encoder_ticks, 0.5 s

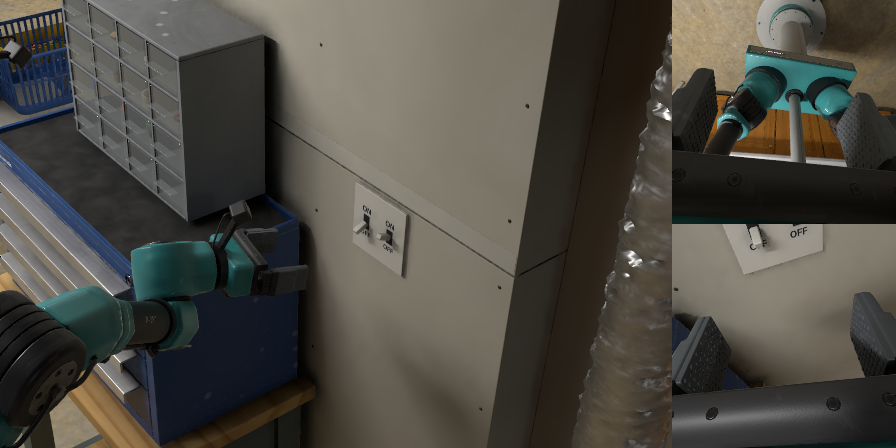R joints -22 48 89 -134 49 130, 831 25 1146, 97 -14 -19, -14 -99 0, 94. L joints -41 9 80 -15 104 39, 427 137 1405, 0 0 -100, 0 -100 0, 94. Camera 153 -999 2025, 50 66 -55, 81 -59 3
1800,2597,3057,525,2603,3530,94,1576,2151,2953,1872,3236,2496,94

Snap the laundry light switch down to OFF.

done
